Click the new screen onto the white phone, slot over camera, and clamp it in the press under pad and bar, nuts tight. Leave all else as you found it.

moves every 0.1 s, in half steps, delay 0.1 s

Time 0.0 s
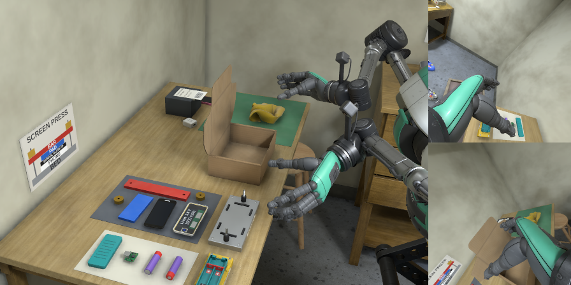C531 R547630545405529512512496599096t515488623i521606624m504606625r487607622l472604602e628609586 L530637436406532513506478597096t515512623i521394624m504394625r487393622l472396602e595610376

hold
E500510
E499536
E499569
E498597
E498609
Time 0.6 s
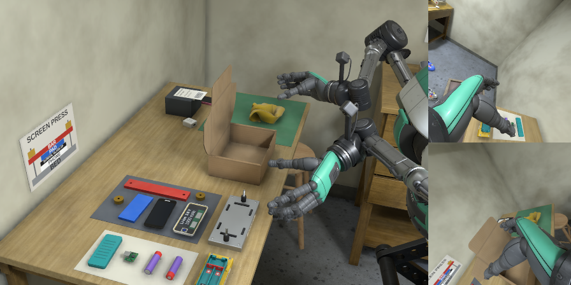C531 R547630545405529512512496599096t515488623i521606624m504606625r487607622l472604602e628609586 L530637436406531513506478597096t515512623i521394624m504394625r487393622l472396602e595610376

E498600
E499572
hold
hold
hold
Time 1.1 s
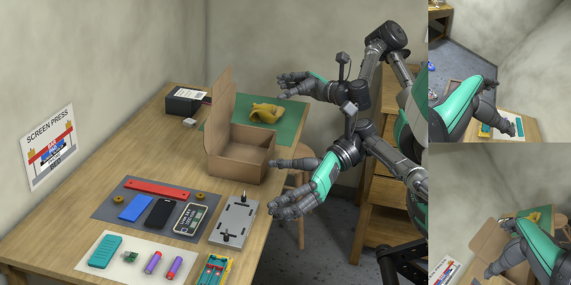C531 R547630545405529512512496599096t515488623i521606624m504606625r487607622l472604602e628609586 L530637436406531513506478597096t515512623i521394624m504394625r487393622l472396602e595610376

hold
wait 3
R502490500e491510507 L502490500e489512496
R506472499500500502500e478518517 L504472501500500502500e474522490
R506456499e476512518 L504458501e470518490
R504452499e483496511 L504452499e481498495
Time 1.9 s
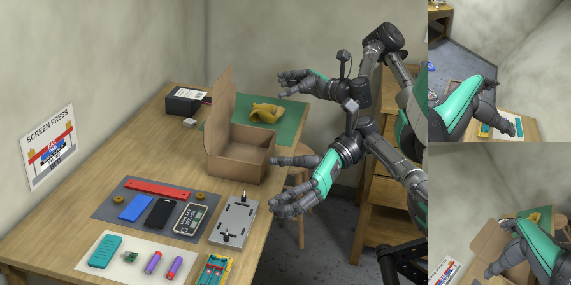C531 R547626545405529512512496599096t515488623i521606624m504606625r487607622l472604602e625611588 L531633436406531513506478597096t515512623i521394624m504394625r487393622l472396602e591613375

R500458500e492482503 L502458498e494480499
R496470501e498474500 L498468500500500500500e500472500
R494490501500500498500e498484500 L494488503e498482500
L494502501500500498500
L496506501
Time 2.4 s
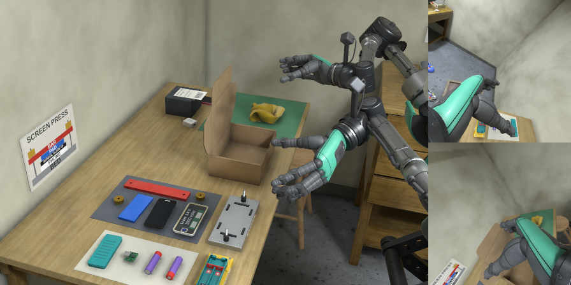C531 R547618545405529513512496599096t515488623i521606624m504606625r487607622l472604602e623607588 L531625436406531513506478597096t515512623i521394624m504394625r487393622l472396602e590609375

hold
hold
hold
R502498500 B502499499
B508496496
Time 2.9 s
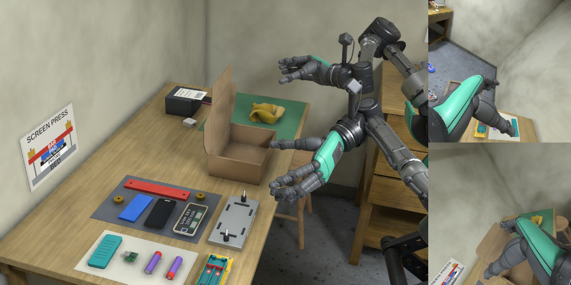C531 R547618545405529512512496599096t515488623i521606624m504606625r487607622l472604602e623607588 L530625436406532513506478597096t515512623i521394624m504394625r487393622l472396602e590609375

B515493491
B522489487
B528486484
B533484482
B536483480
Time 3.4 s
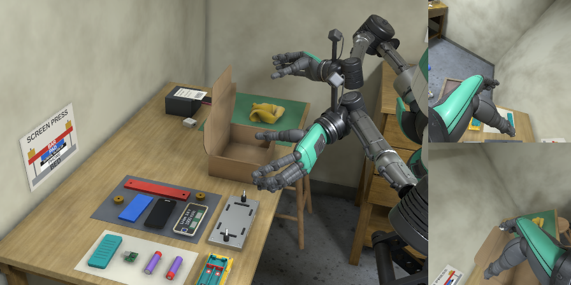C531 R542618554406529516515496599096t515488623i521606624m504606625r487607622l472604602e619607596 L521625446406531516509478597096t515512623i521394624m504394625r487393622l472396602e579609384

B537483480
B536483480
B535483480
B532484482
B527487484
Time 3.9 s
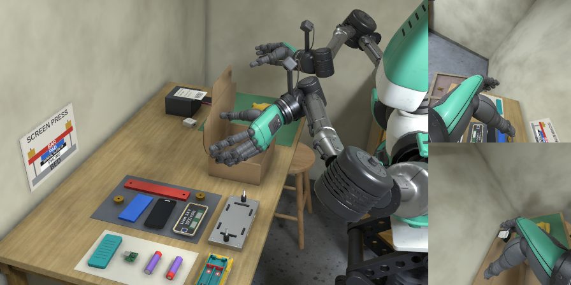C531 R529618578407529524523496597096t515488623i521606624m504606625r487607622l472604602e610607614 L500625472408532524517478596096t515512623i521394624m504394625r487393622l472396602e551609406

B521490488
B515493491
B508496496
hold
hold
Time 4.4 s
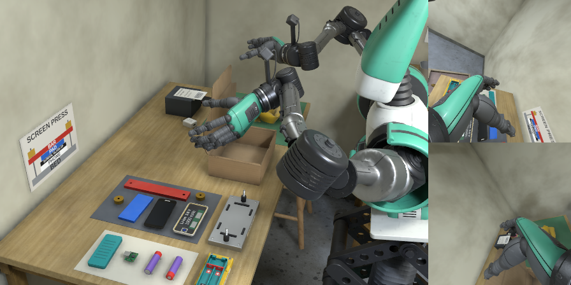C531 R525619588408530527527496596096t515488623i521606624m504606625r487607622l472604602e607607620 L492626483409532527520478595096t515512623i521394624m504394625r487393622l472396602e542609414

hold
hold
hold
E501497
E510479
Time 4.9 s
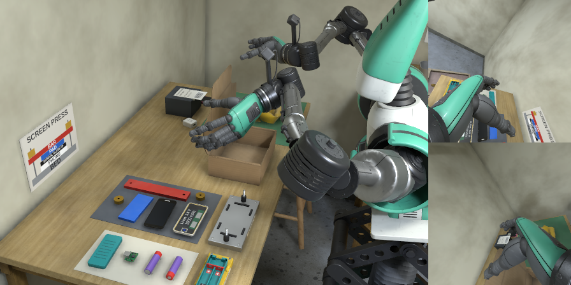C531 R525619588408529527527496596096t515488623i521606624m504606625r487607622l472604602e607607620 L492625483409532527520478595096t515512623i521394624m504394625r487393622l472396602e542609414

E524449
E541414
E553389
E557379
E552389
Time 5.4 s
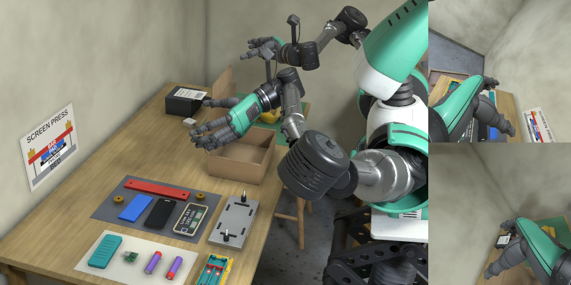C531 R525618588408529527527496596096t515488623i521606624m504606625r487607622l472604602e607607620 L492625483409532527520478595096t515512623i521394624m504394625r487393622l472396602e542609414

E540416
E523451
hold
hold
hold
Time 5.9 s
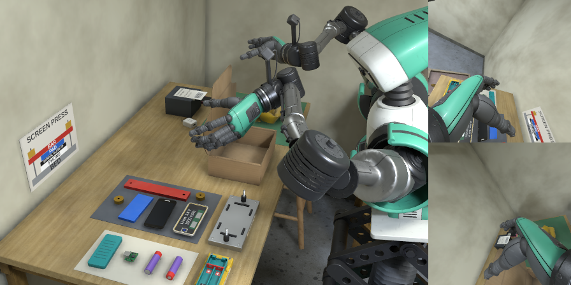C531 R525618588408529527527496596096t515488623i521606624m504606625r487607622l472604602e607607620 L492625483409532527520478595096t515512623i521394624m504394625r487393622l472396602e542609414

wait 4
Li501500500r500505501
Lm501500500r500528499l501515506
Li502500500m502500500r501560478l505546502
Lr502560452l507564478
Lr503537447l506549454
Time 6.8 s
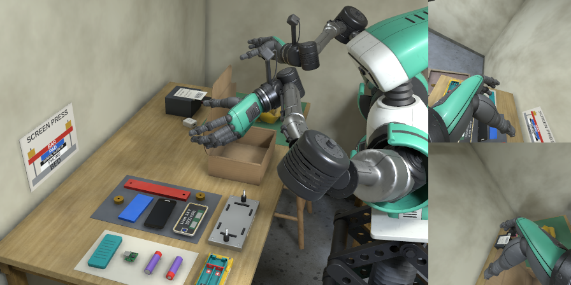C531 R525618588408529527527496596096t515488623i521606624m504606625r487607622l472604602e607607620 L492625483409532527520478595096t515512623i523395624m505394625r486439613l474426609e543609414

Lr502509465l503521458
Lr500500487l500501478
Ll501500495
Lr500500499l501500498
L500504502502500498500r500500499l501500498
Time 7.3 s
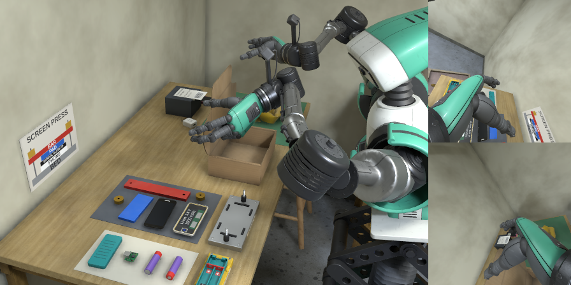C531 R525618588408529527527496596096t515488623i521606624m504606625r487607622l472604602e607607620 L492625483409532527520478595096t515512623i523394624m506394625r490460567l479462563e543609414

L498516506506502494500
L498530512512506488500l500500498
L499544518519508483500e498514492
L501556524523508477500l500500499e498512494
L505568530529506469500e494518494
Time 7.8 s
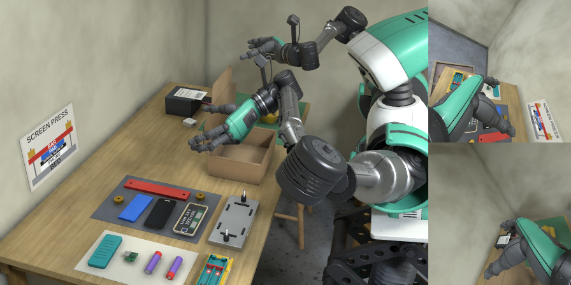C531 R525618588408529527527496596096t515488623i521606624m504606625r487607622l472604602e607607620 L492635487415538535521463591096t515512623i523394624m506394625r490460566l478462560e542612413

L511576536537506463500e494524492
L520584541544504458500e496526490
L530590545550500452500e496532488
L542590552558496444500e498536488
L554582558565488436500e501536484
